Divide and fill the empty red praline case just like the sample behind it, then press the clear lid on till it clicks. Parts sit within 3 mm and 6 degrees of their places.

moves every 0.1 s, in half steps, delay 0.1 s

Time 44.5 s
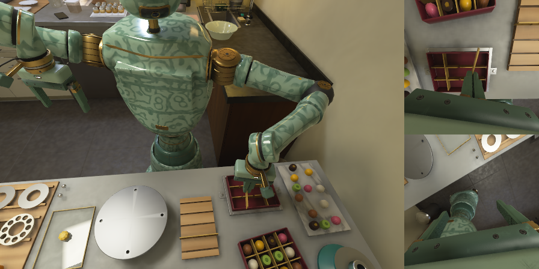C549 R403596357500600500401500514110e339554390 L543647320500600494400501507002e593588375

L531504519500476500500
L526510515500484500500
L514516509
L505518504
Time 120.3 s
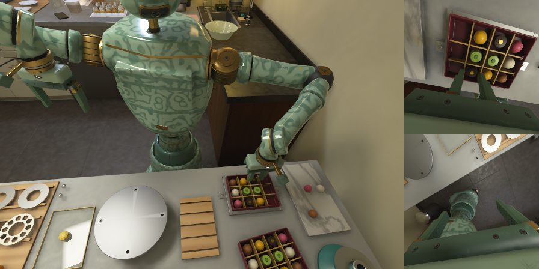C549 R403596357500600500401500514110e339553390 L555655335500600500401500487033e598585390

L555468464
L572484455
L581494447
L581498447
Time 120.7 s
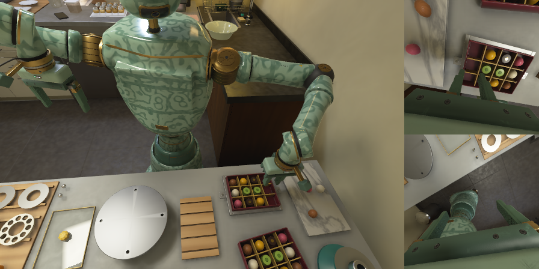C549 R403596357500600500401500514110e339553390 L568650327500600500401500487033e599584391

L584500446
L586500447
L584500446
L579500447
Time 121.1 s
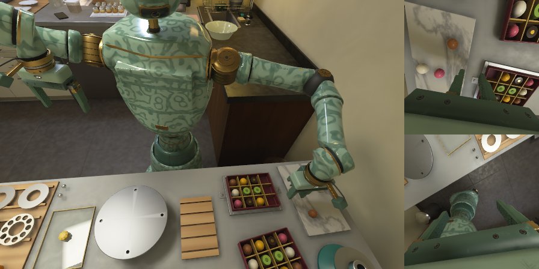C549 R403596357500600500401500514110e339553390 L588650314499600500401499487033e597587385

L569502454
L552504465
L532510479
L515516493
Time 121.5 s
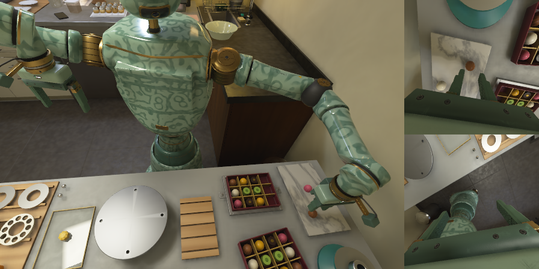C549 R403596357500600500401500514110e339553390 L599650307499600500401499487033e595590379

L505516498
hold
hold
hold
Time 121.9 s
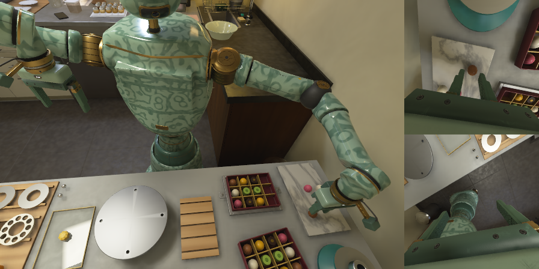C549 R403596357500600500401500514110e339553390 L600653306500600500401500487033e594591378

L499500502
hold
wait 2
L500508500
L500516500
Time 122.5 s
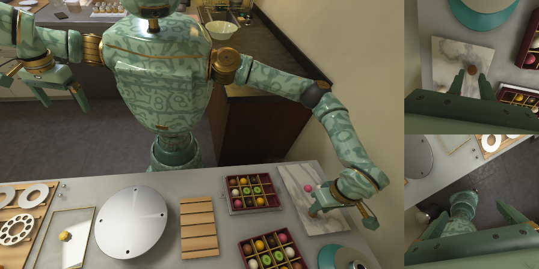C549 R403596357500600500401500514110e339553390 L600653306500600500401500487033e594591378

L499522502
L499522502
L498518499
L498514499
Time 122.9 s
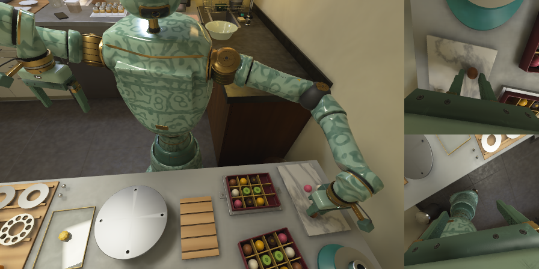C549 R403596357500600500401500514110e339553390 L600658306500600500401500487033e594592377

hold
hold
hold
L502498501500500500497
hold
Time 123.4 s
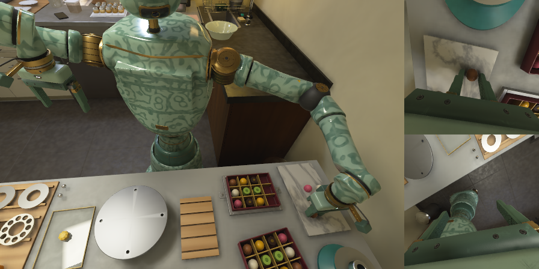C549 R403596357500600500401500514110e339553390 L600659306500600500401500487033e594592377

L500500500500500500497
hold
L499498502500500500497
hold
L499492502
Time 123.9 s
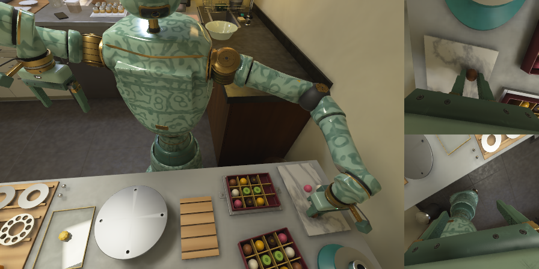C549 R403596357500600500401500514110e339553390 L600659306500600500401500487026e594592377

L497480501
L483466507
L457458515
L430464525
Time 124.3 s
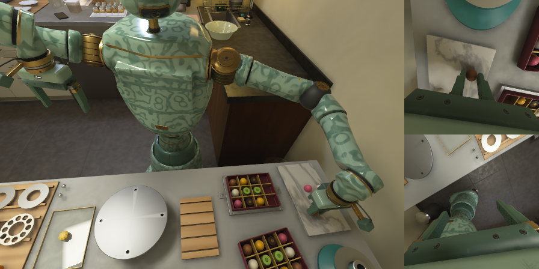C549 R403596357500600500401500514110e339553390 L599655307500600500401500487026e595591378

L409480530
L399492535
L395498536
L414508530
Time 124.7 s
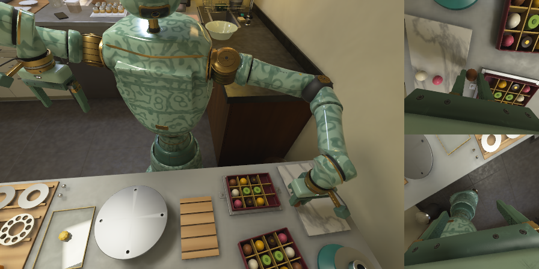C549 R403596357500600500401500514110e339553390 L581650312500600500401500487026e596588382

L442520520
L471528511
L487528506
L497518501
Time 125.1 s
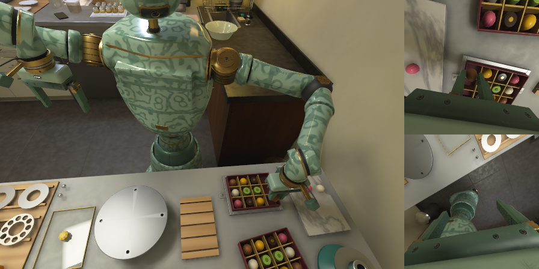C549 R403596357500600500401500514110e339553390 L567654317500600500401500487026e596589382

L500508500
hold
hold
hold
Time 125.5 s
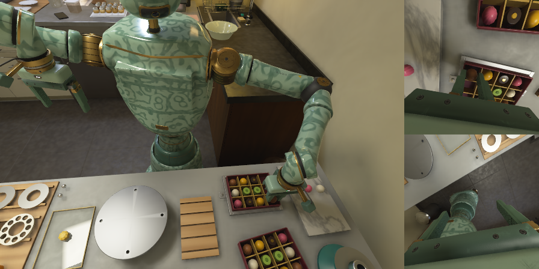C549 R403596357500600500401500514110e339553390 L567657317500600500401500487026e596590382

hold
L499500502500500500507
hold
hold
L500498500
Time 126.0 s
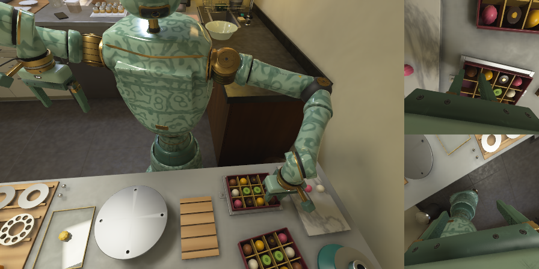C549 R403596357500600500401500514110e339553390 L567657317500600500401500487033e596590382

L502492501500502500500
L504480501
L521470505500504500500
L551468513500510500500
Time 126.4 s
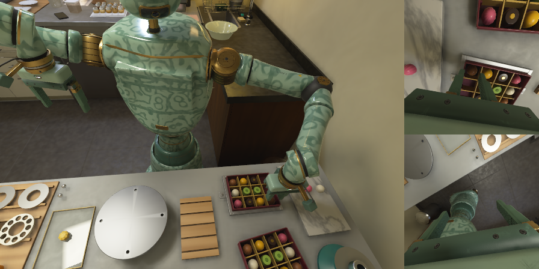C549 R403596357500600500401500514110e339553390 L568654317500600500401500489033e596589382

L578474520500514500500
L593488523500514500500
L602496524500516500500
L604500525500516500500
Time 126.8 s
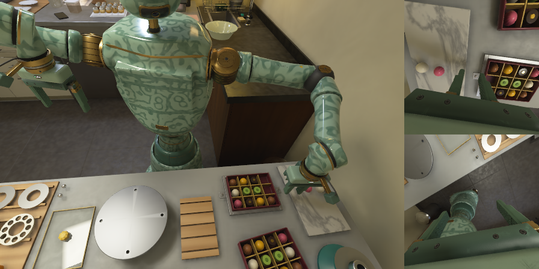C549 R403596357500600500401500514110e339553390 L585650321500600500400500498033e598584390

L603500527500516500500
L601500526500516500500
L592500523500514500500
L570502518499510497500
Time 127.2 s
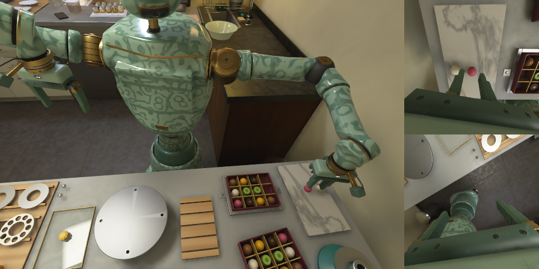C549 R403596357500600500401500514110e339553390 L607650327499600500401499511033e599580396

L542508512
L519516506
L506516502500500500500
L501508498
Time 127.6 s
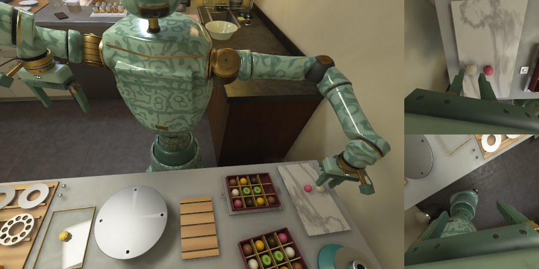C549 R403596357500600500401500514110e339553390 L615652329500600500401500514033e599579397

hold
hold
L499500502
hold
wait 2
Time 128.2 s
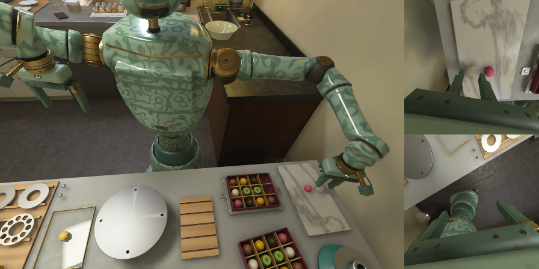C549 R403596357500600500401500514110e339553390 L615653329500600500401500514033e599579397

L500510500
L502520501
L502522501
L499516502
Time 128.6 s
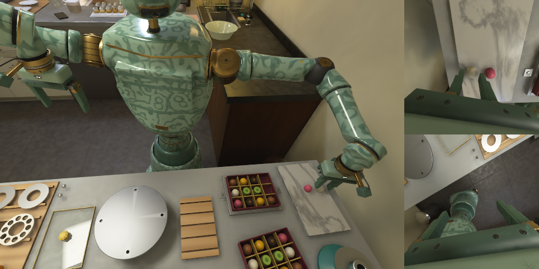C549 R403596357500600500401500514110e339553390 L615656329500600500401500514033e599580396

L499508502
hold
hold
L500500500500500500497
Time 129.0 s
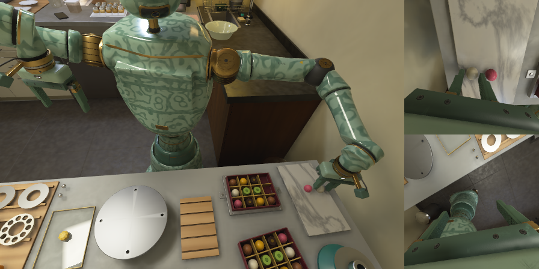C549 R403596357500600500401500514110e339553390 L615658329500600500401500514033e599581396

hold
L500498500500500500497
hold
L499500502500500500497
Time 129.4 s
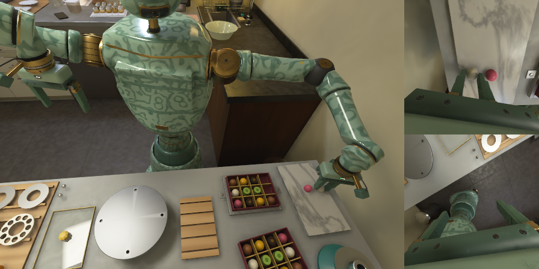C549 R403596357500600500401500514110e339553390 L615658329500600500401500514027e599581396

L499500502
L499500502500500500497
hold
L500498500
L500488500
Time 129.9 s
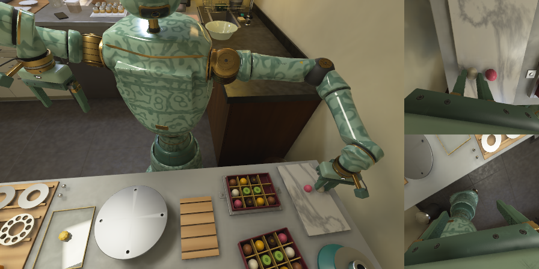C549 R403596357500600500401500514110e339553390 L615658329500600500401500514024e599580396

L496476501500498500500
L477464500500494500500
L452460498500492500500
L427470498500490500500e501496509
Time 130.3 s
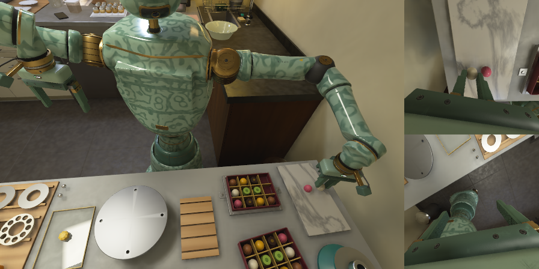C549 R403596357500600500401500514110e339553390 L610651329500600500401500510024e599578398

L410484497500486500500e501504509
L402494496500486500500
L402498496502486501500
L399500497502486501500
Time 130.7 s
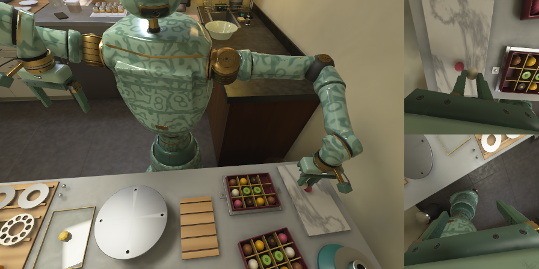C549 R403596357500600500401500514110e339553390 L590649328501600500400501500024e599579397

L401500498499486502500
L404500497499486502500
L412504497499488502500
L439520498500492500500
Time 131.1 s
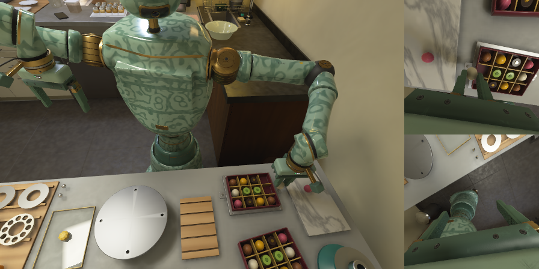C549 R403596357500600500401500514110e339553390 L569650327500600500401500490024e599583392

L471532499500496500500
L491532501
L499522502
L500512500
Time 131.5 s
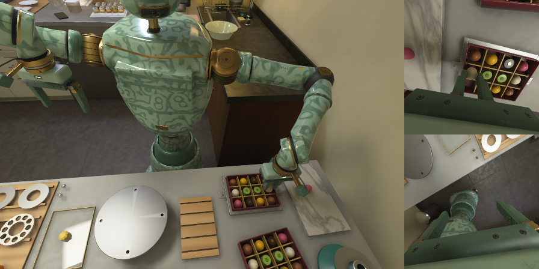C549 R403596357500600500401500514110e339553390 L566656327500600500401500488024e598585389

hold
L500500500
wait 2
L499498502500500500510
hold
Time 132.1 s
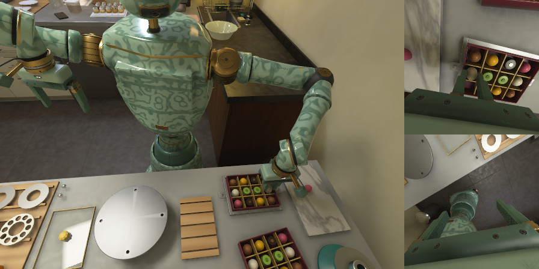C549 R403596357500600500401500514110e339553390 L566657327500600500401500488024e598585389

hold
hold
L502492501
L504480499
L523472501
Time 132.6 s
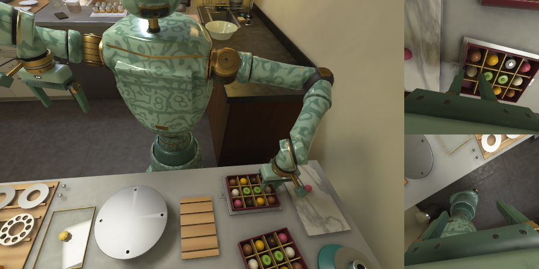C549 R403596357500600500401500514110e339553390 L566656327500600500401500488034e598585389

L554470504
L583474505
L597488506
L606498506
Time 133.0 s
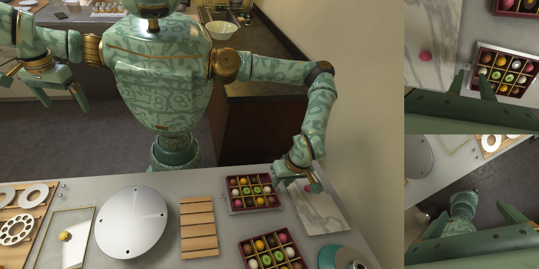C549 R403596357500600500401500514110e339553390 L579650327500600500401500488034e599580396

L606500506e502494520
L595500505
L573502504
L547508503
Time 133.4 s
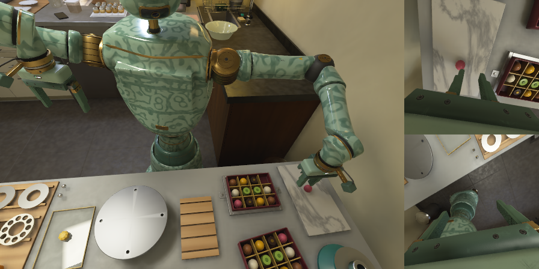C549 R403596357500600500401500514110e339554390 L600650329500600500401500488034e599579399

L520516503
L504516501500500500500
L500508500
hold
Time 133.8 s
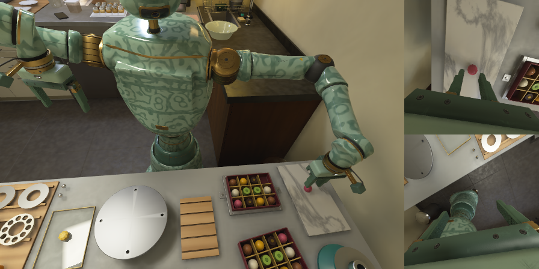C549 R403596357500600500401500514110e339554390 L604653329500600500401500488034e599579398

hold
hold
L500500500
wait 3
L499508502
L498516499
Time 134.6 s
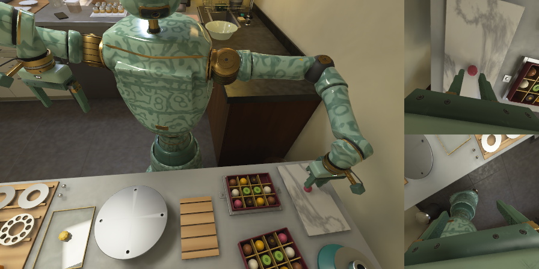C549 R403596357500600500401500514110e339554390 L604653329500600500401500488034e599579398

L498520499
L498522499
L499518502
L499512502
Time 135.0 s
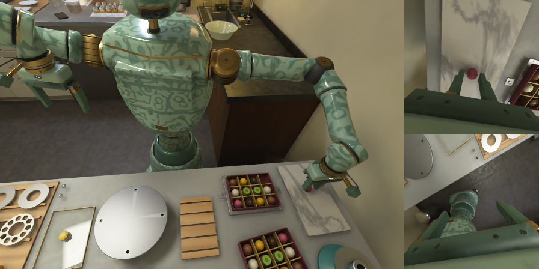C549 R403596357500600500401500514110e339554390 L604658329500600500401500488034e599580397

L500506500
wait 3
L499498502500500500497
hold
hold
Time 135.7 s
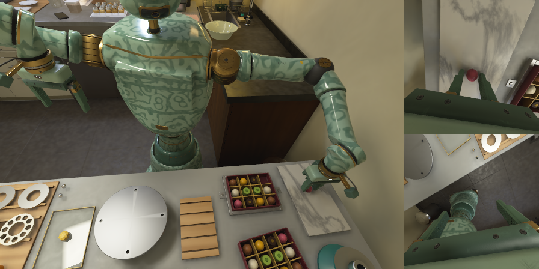C549 R403596357500600500401500514110e339554390 L604659329500600500401500488034e599581397

hold
hold
L500498500500500500497
hold
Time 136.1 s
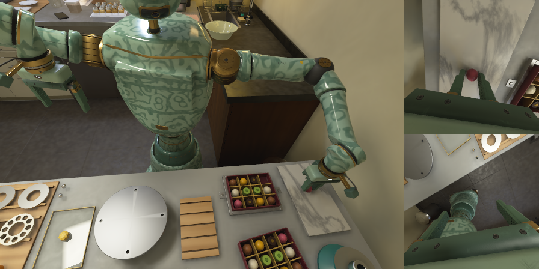C549 R403596357500600500401500514110e339554390 L604659329500600500401500488028e599581397

L500500500500500500497
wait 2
L500494500
L497482501
L486468504
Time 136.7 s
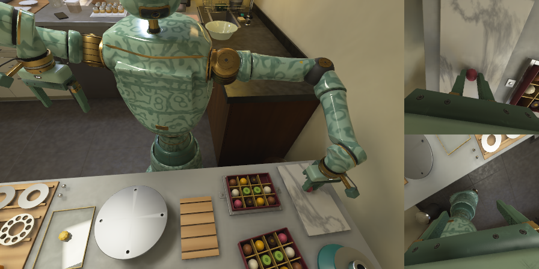C549 R403596357500600500401500514110e339554390 L604658329500600500401500488026e599581397

L465458509
L439464513
L418478518
L406492521
